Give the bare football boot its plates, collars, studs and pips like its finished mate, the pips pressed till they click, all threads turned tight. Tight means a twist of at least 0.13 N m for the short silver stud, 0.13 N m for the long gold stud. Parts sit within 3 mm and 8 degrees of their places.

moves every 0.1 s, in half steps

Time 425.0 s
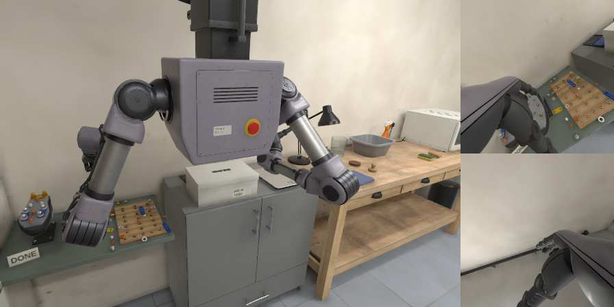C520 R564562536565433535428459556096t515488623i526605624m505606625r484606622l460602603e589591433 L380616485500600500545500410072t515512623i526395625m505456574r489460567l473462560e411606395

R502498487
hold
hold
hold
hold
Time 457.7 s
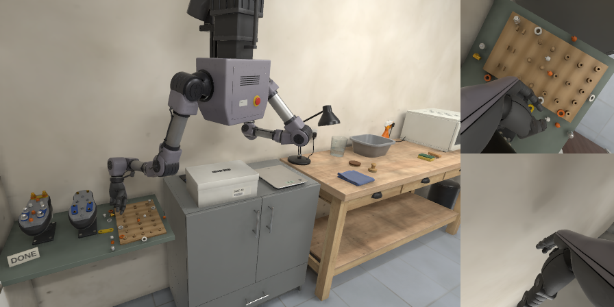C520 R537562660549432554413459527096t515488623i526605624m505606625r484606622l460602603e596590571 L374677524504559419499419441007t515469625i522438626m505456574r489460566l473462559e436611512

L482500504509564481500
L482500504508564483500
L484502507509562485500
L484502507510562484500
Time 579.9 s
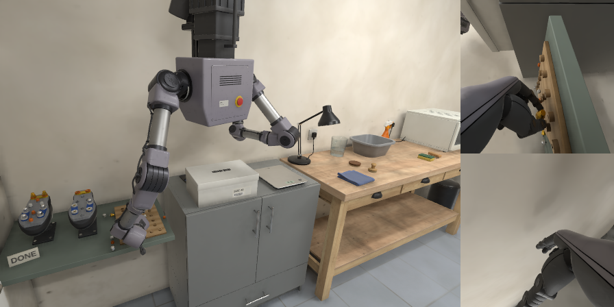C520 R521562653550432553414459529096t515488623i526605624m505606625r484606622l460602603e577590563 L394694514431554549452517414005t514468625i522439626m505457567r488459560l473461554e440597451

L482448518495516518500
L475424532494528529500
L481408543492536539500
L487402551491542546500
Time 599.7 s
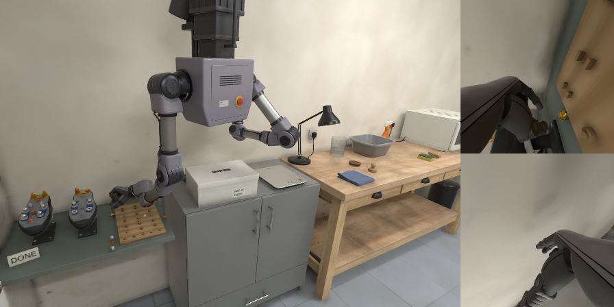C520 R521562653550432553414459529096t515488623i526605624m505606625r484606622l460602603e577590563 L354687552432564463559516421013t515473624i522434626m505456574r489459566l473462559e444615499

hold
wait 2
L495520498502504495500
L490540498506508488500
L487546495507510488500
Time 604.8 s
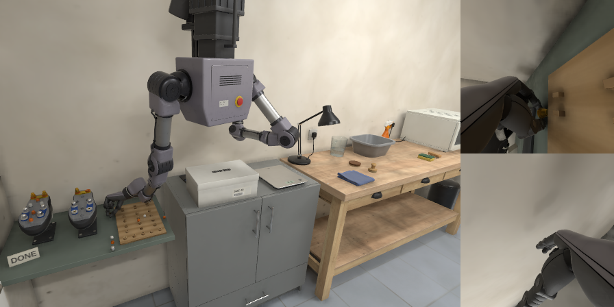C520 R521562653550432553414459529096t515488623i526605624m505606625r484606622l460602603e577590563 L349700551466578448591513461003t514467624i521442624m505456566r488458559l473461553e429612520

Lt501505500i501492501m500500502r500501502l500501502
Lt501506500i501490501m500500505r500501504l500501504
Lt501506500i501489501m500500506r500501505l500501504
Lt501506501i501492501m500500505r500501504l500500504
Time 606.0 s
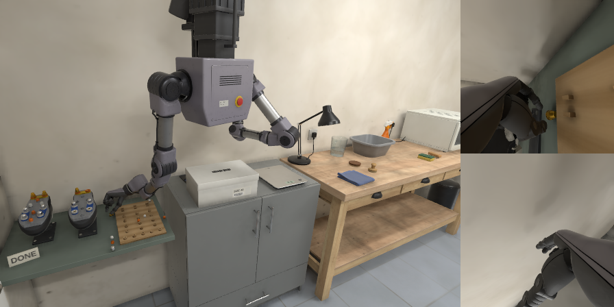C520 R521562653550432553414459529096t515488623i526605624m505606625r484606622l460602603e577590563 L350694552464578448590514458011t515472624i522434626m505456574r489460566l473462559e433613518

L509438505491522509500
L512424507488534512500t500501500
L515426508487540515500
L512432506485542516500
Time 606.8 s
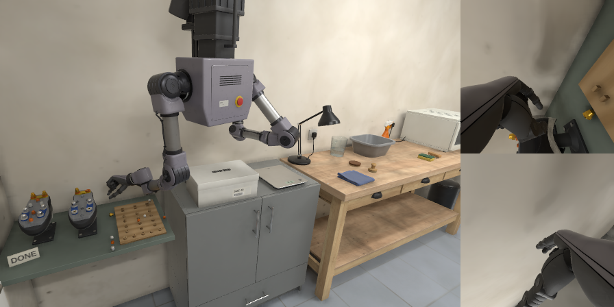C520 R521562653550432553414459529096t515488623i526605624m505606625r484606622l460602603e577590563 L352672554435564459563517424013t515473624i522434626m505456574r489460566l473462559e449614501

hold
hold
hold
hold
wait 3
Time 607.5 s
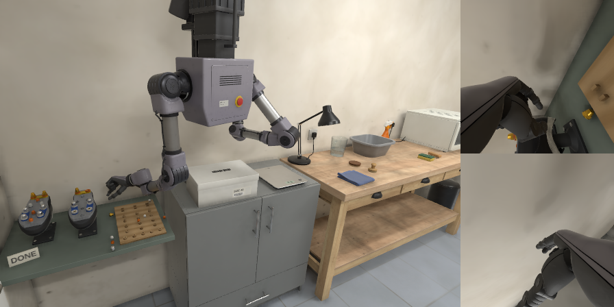C520 R521562653550432553414459529096t515488623i526605624m505606625r484606622l460602603e577590563 L351673554435564459563517424013t515473624i522434626m505456574r489460566l473462559e448614501

L500524500503500496500
L500548500504498494500
L497558499504498494500
L497556499505498491500
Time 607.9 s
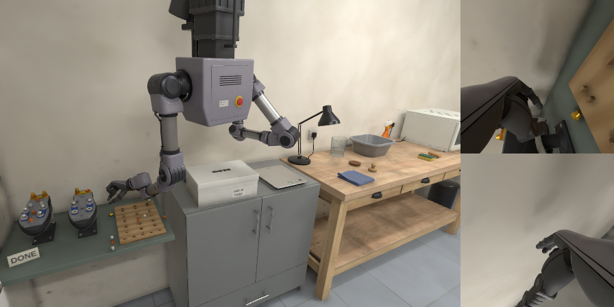C520 R521562653550432553414459529096t515488623i526605624m505606625r484606622l460602603e577590563 L351681554437567460565516425013t515473624i522434626m505456574r489460566l473462559e445615502

L498554496505496491500
L498556496505496493500
L496556495505498493500
L493552495505498493500
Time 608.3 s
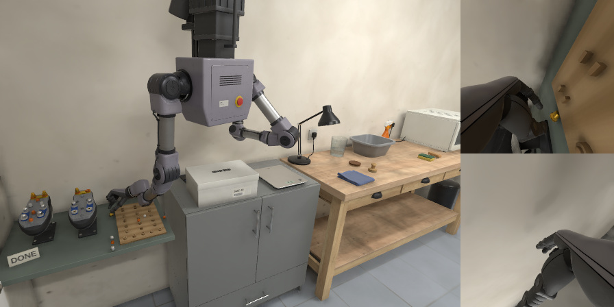C520 R521562653550432553414459529096t515488623i526605624m505606625r484606622l460602603e577590563 L351693553442571461567515428013t515473624i522434626m505456574r489460566l473462559e438615505

L493538495502498495500
L495522498
L498512501
L499508498
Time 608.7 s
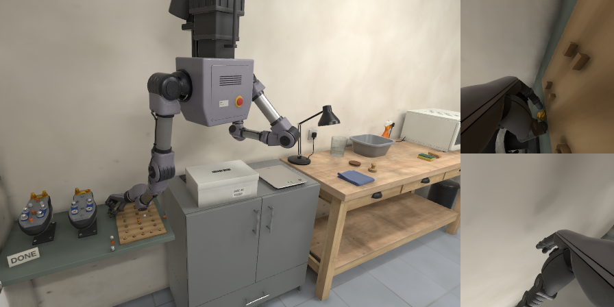C520 R521562653550432553414459529096t515488623i526605624m505606625r484606622l460602603e577590563 L350699552444573461568514428013t515473624i522434626m505456574r489460566l473462559e433614507

L499504498
hold
hold
Lt501498501i500504500
Lt501496501i500506500
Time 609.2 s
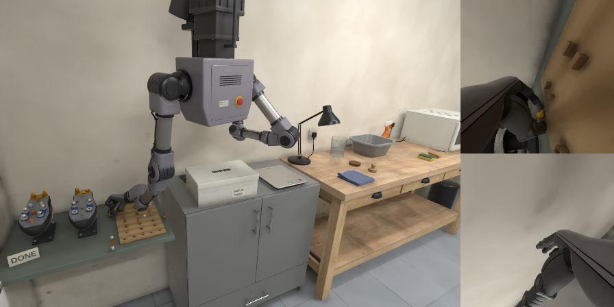C520 R521562653550432553414459529096t515488623i526605624m505606625r484606622l460602603e577590563 L350700553444573461568514428011t514472625i522435626m505456574r489460566l473462559e433614508

Lt501495500i499506500
Lt501493499i499507499
Lt500494499i499508499
Lt501497499i500506498
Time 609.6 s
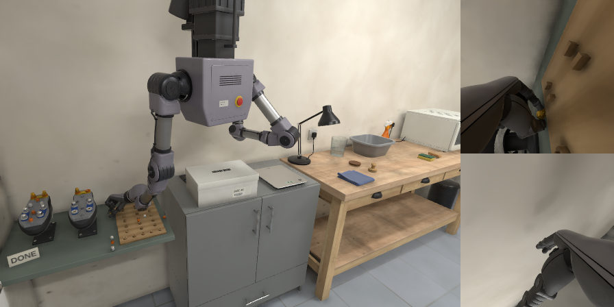C520 R521562653550432553414459529096t515488623i526605624m505606625r484606622l460602603e577590563 L349699553444573461568515428006t514468625i522439627m505456574r489460566l473462559e433614508

Lt501494498i499508497m500500497r500500497l500500498
hold
Lt501493498i499509497m500500497r500500497l500500498
Lm500500497r500500497l500500498
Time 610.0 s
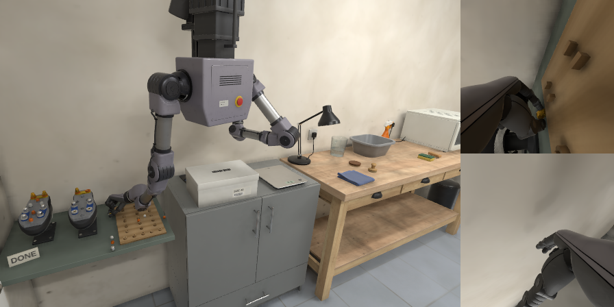C520 R521562653550432553414459529096t515488623i526605624m505606625r484606622l460602603e577590563 L349700553444573461568515428005t514468624i522439626m505456571r489460563l473462557e432614508

hold
Lm500500497r500499497l500500498
hold
L504502498
L504500498m500500498r500499499l500499499
L504494500
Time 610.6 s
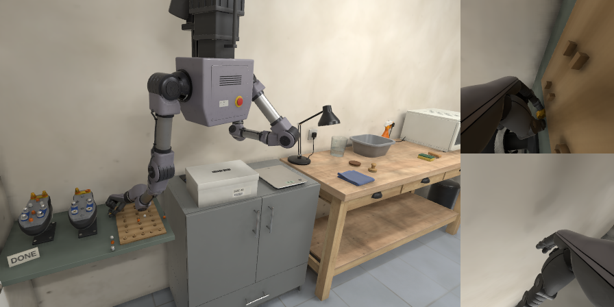C520 R521562653550432553414459529096t515488623i526605624m505606625r484606622l460602603e577590563 L350699552444573461568515428005t514468624i522439626m505456567r488458559l473461554e433614507

L505486502t502495499i500508498m500500499
L504474503501500502500i500507498m500500501r500500501
L504460503
L504440503502500504500r500501501
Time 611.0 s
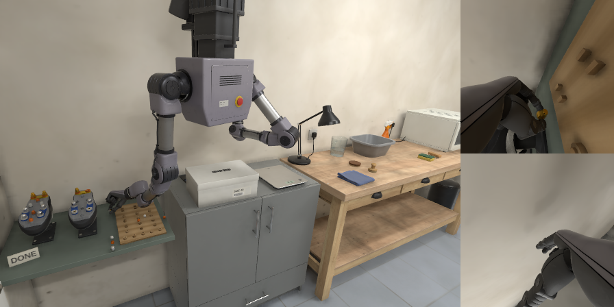C520 R521562653550432553414459529096t515488623i526605624m505606625r484606622l460602603e577590563 L351693553443573462568515428006t515469624i522440626m505456567r488458560l473461554e437615505

L503418501500498504500t501494499m500500501l500500501
L499418498
L497438499
L497466499499500498500
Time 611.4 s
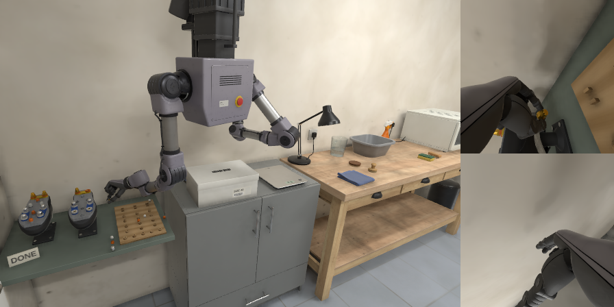C520 R521562653550432553414459529096t515488623i526605624m505606625r484606622l460602603e577590563 L350678553443572461568516429006t514469625i522440626m505456568r488459560l473461555e446615502

L498488501498502496500t501493498
Lt501492498i499507498m500500499l500500499
Lt501494499i499506499
hold
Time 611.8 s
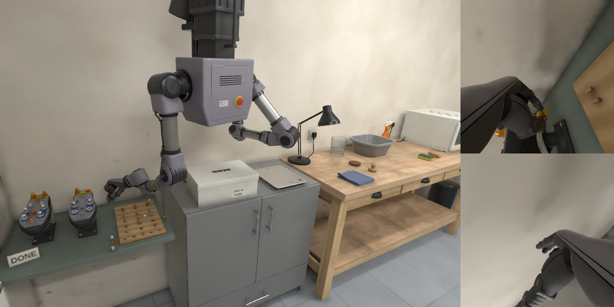C520 R521562653550432553414459529096t515488623i526605624m505606625r484606622l460602603e577590563 L350677553443573461568515428006t514468625i522440626m505456567r488459560l473461554e447615502

Lm500500501
Ll500500501
B497502496
B488509485
B476518470
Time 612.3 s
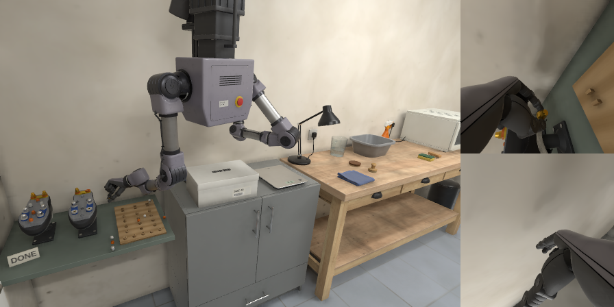C520 R523561650551432552414459531096t515488623i526605624m505606625r484606622l460602603e578590559 L351677554443573463567515427006t514469625i522440627m505456568r488459560l473461555e446615500

B465526455
B458532445
B455535440
B454536439
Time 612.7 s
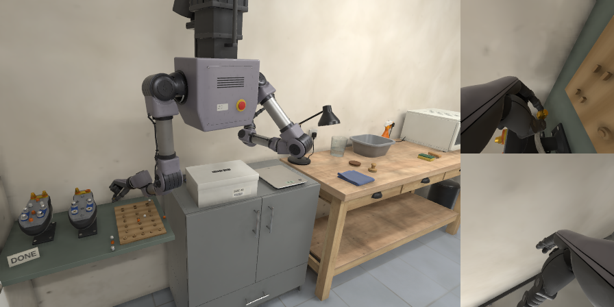C520 R542562622558432544420459543096t515488623i526605624m505606625r484606622l460602603e583590524 L358677553438573471555515418006t514469625i522440627m505456568r488459560l473461555e444615486

B458532445
L498500501502500499500 B466526456
B476518468
B488509483
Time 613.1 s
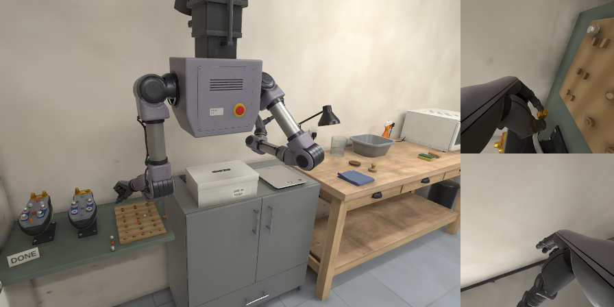C520 R556562594564432536426459554096t515488623i526605624m505606625r484606622l460602603e583590492 L363677551435573480543515411006t514469625i522440627m505456568r488459560l473461555e439615473

hold
hold
hold
L500500497
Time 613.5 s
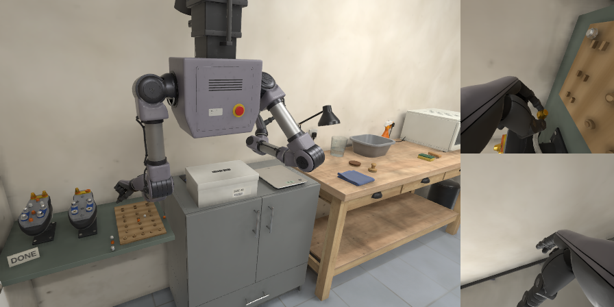C520 R556562594564432535427459555096t515488623i526605624m505606625r484606622l460602603e582590491 L363677552434573481542515411006t514469625i522440627m505456568r488459560l473461555e439615473

hold
hold
hold
L499486499490502504500
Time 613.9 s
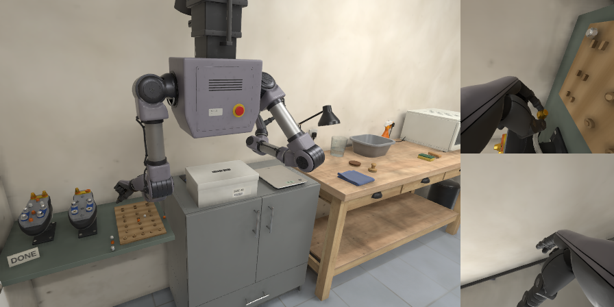C520 R556562594564432535427459555096t515488623i526605624m505606625r484606622l460602603e582590491 L363677552434573480542514410006t514469625i522440627m505456568r488459560l473461555e439615473

L496472501476504509500t502494498
L491466503460506516500
L487466501446508519500
L484470498439510517500
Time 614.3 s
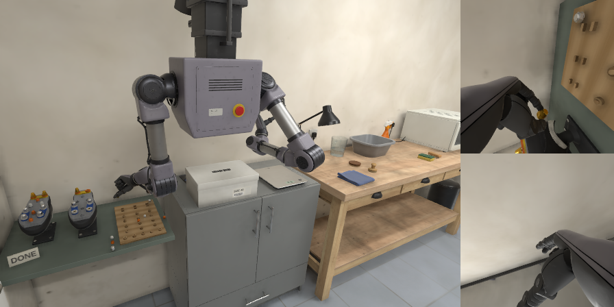C520 R556562594564432535427459555096t515488623i526605624m505606625r484606622l460602603e582590491 L361670551425556464537489408006t514468624i522440627m505456568r488459560l473461555e441614478

L482474498436512514500
L480478497436512511500
L480480497435512510500
L482482495436512506500
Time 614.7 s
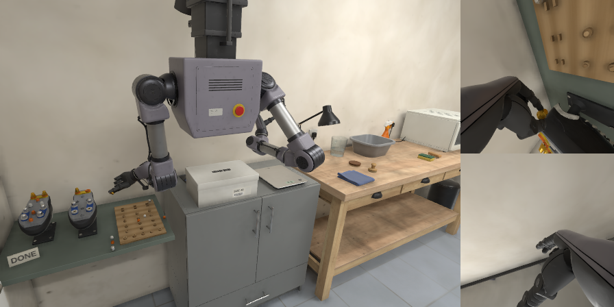C520 R556562594564432535427459555096t515488623i526605624m505606625r484606622l460602603e582590491 L356664550418529451531451419006t515468624i522440627m505456568r488459560l473461555e440614487

L480484494436512503500
L479486492435512499500
L476486492435514496500
L478486491437514492500
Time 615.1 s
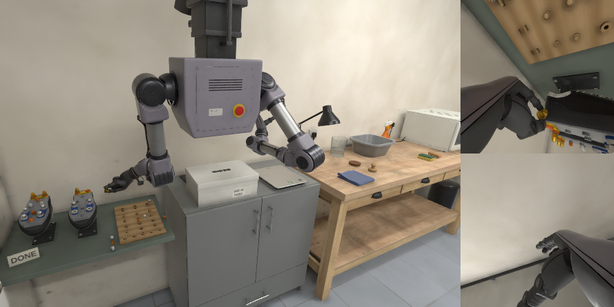C520 R556562594564432535427459555096t515488623i526605624m505606625r484606622l460602603e582590491 L352660548413506451524418448006t515468624i522440627m505456568r488459560l473461555e436613495

L478486491435514490500
L479486492437514486500
L480488491438514482500
L480488491440512480500
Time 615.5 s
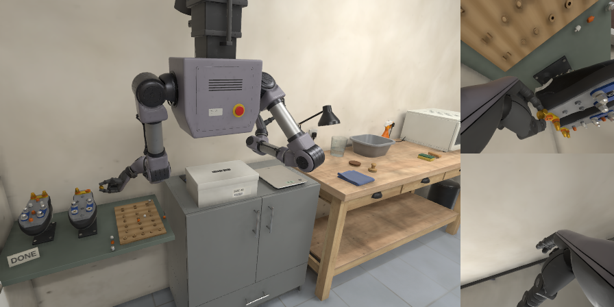C520 R556562594564432535427459555096t515488623i526605624m505606625r484606622l460602603e582590491 L347657546408495461510401489006t515468624i522440627m505456568r488459560l473461555e431611501

L479488490440514478500
L478488491441514473500
L480488491443514472500i499507497
L480488491445514469500t501493499i499508497m500500499l500500499
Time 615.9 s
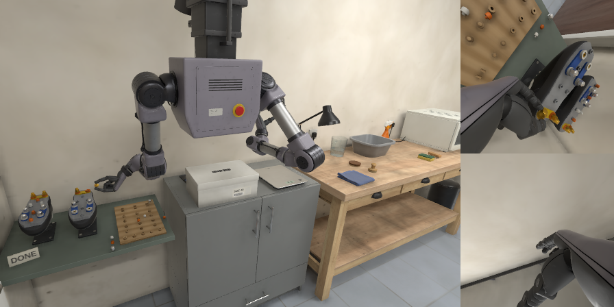C520 R556562594564432535427459555096t515488623i526605624m505606625r484606622l460602603e582590491 L342654545404499473492406532006t514469624i522440626m505456568r488459560l473461555e425609506

L480490491446514466500
L479490492447516465500r500499499
L479488492450516462500t502493498m500500499
L480490491450514459500
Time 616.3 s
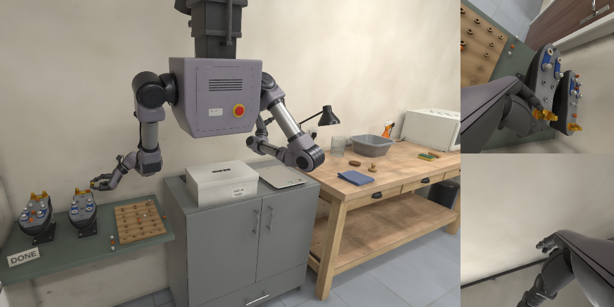C520 R556562594564432535427459555096t515488623i526605624m505606625r484606622l460602603e582590491 L338653543403516481475429566006t514469625i522440626m505456567r488458559l473461554e420607510

L480492494451514458500
L480496497454514455500
L482498495457514455500
L486500497467510463500
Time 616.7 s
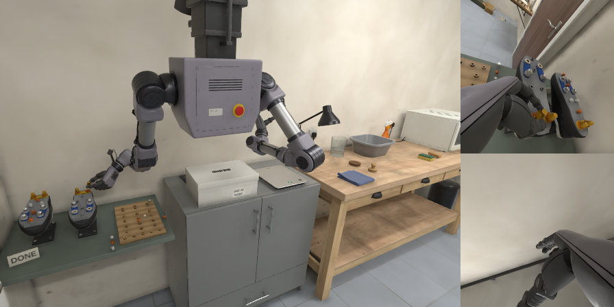C520 R556562594564432535427459555096t515488623i526605624m505606625r484606622l460602603e582590491 L334653542410540482466465587005t514469624i522440626m505456566r488458559l473461554e414603515

L490502498477508470500
L494504500485504481500
L497506497492502489500t501494499i499506498
Lm500500501
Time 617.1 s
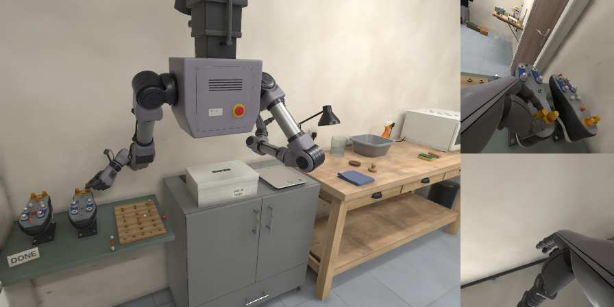C520 R556562594564432535427459555096t515488623i526605624m505606625r484606622l460602603e582590491 L334654542416550480465478591006t514469625i522440626m505456566r488458559l473461554e411600518

L500502500499500499500r500501501
hold
hold
hold
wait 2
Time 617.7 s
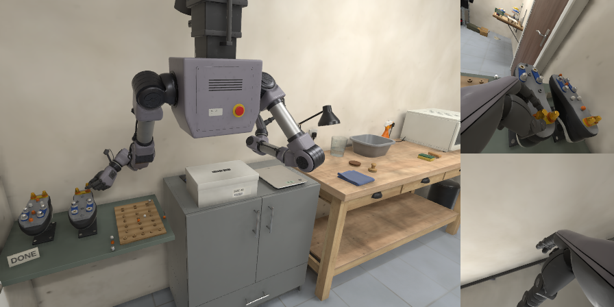C520 R556562594564432535427459555096t515488623i526605624m505606625r484606622l460602603e582590491 L334654542416550479465478591006t514469625i522441626m505456567r488459560l473461554e410600519

L499506499500500503500
L497512497503500506500
L497512497
L499508499
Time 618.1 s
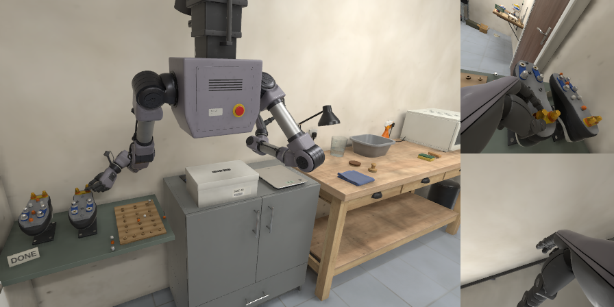C520 R556562594564432535427459555096t515488623i526605624m505606625r484606622l460602603e582590491 L333656541415548480466477591006t514469625i522441626m505456567r488459560l473461554e410599519

L500506500
L500506500
L500506500
L500506500
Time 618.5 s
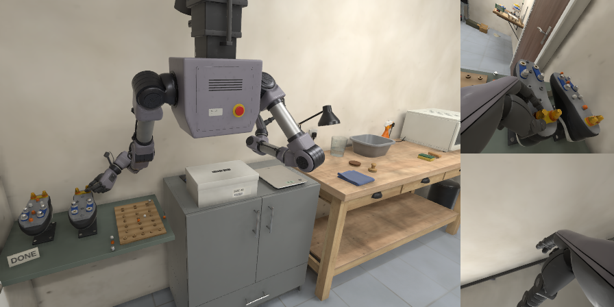C520 R556562594564432535427459555096t515488623i526605624m505606625r484606622l460602603e582590491 L333658541415548480465476591006t514469625i522441626m505456567r488459560l473461554e410599520

hold
hold
hold
hold
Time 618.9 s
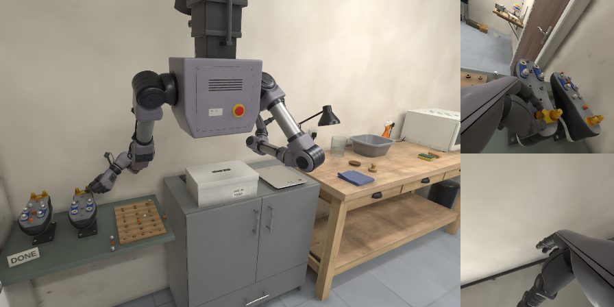C520 R556562594564432535427459555096t515488623i526605624m505606625r484606622l460602603e582590491 L333658541415548480466476591006t514469625i522441626m505456567r488459560l473461554e410599520

hold
hold
hold
hold
Lt501497499i500503499
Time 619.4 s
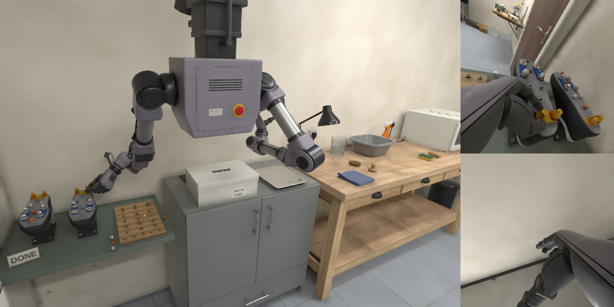C520 R556562594564432535427459555096t515488623i526605624m505606625r484606622l460602603e582590491 L333658541415548480466476591006t514469625i522441626m505456567r488459560l473461554e410599520

Lt500499500i500501500
Lt500501500i500499500
hold
Lt500501500i500499500
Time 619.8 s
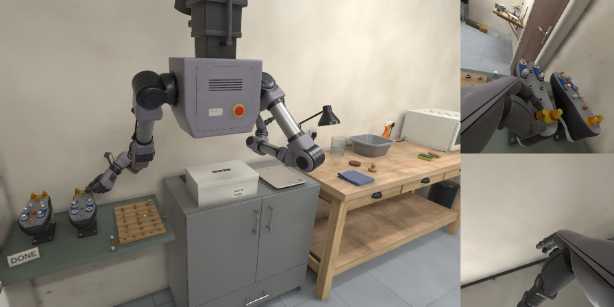C520 R556562594564432535427459555096t515488623i526605624m505606625r484606622l460602603e582590491 L333658541415548480466476591008t514470625i522439626m505456567r488459560l473461554e410599520

Lt500501500i500499500
Lt500505500i500495500
Lt501504500m500500503r500501503l500501503
Lt501502500m500500505r500501504l500501504
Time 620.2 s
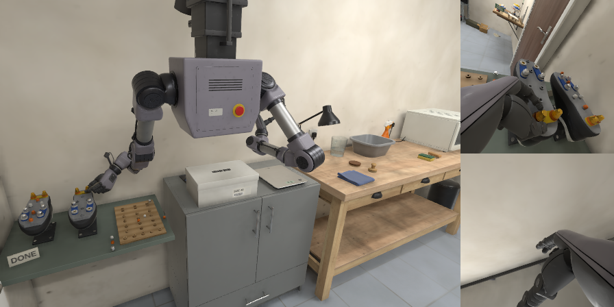C520 R556562594564432535427459555096t515488623i526605624m505606625r484606622l460602603e582590491 L333658541415548480466476591014t514474625i522435626m505456568r489459561l473461555e410599520

Lt501499499m500500505r500501504l500501504
Lm500500504r500500503
hold
Ll500500501
L500498500r500500501
